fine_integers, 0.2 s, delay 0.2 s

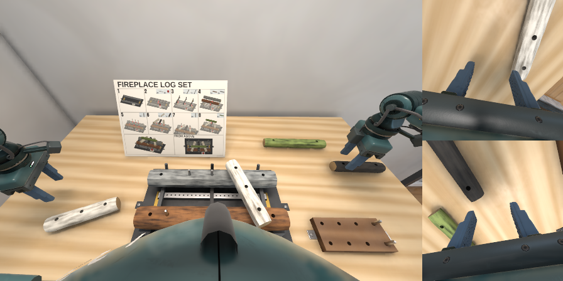R 447 -443 106, -1 1 -100, -96 27 1, 56. L 316 474 101, 1 0 -100, -95 -30 -1, 58. Base. Head 2 46. Camera 110 3 526, 70 2 -72, 3 -100 0
44742,-44314,10595,-18911,25067,185,5600,31587,47411,10059,-25296,18556,-131,5837,0,0,0,345,8017

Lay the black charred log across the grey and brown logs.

47535,-52839,8443,-21612,22758,43,5600,31578,47387,10088,-25295,18556,-130,5837,-1,1,1,347,8018
